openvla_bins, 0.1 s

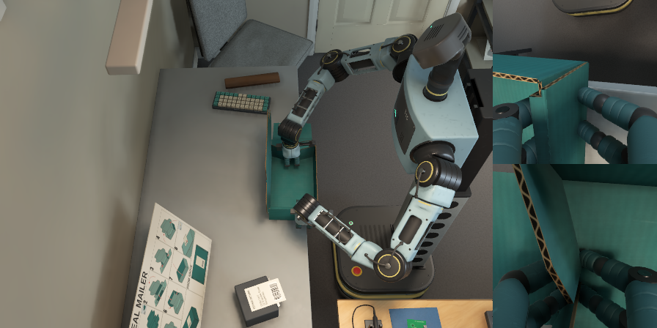R 175 -19 1912, 11 44 89, 5 89 -45, 0, tips 19 -3 127, 19 10 129, -19 7 127, -19 -9 126. L 203 183 1747, 6 22 97, -4 98 -21, 5, tips 18 9 127, 19 -12 128, -19 -12 128, -19 9 127. Base. Camera 2409, -5 -55 -83

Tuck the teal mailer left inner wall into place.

128 128 128 128 128 128 0 128 128 128 128 128 128 128 128 128 128 128 128 127 124 122 118 128 128 13 128 131 129 128 125 129 128 125 129 128 131 129 128 128 128
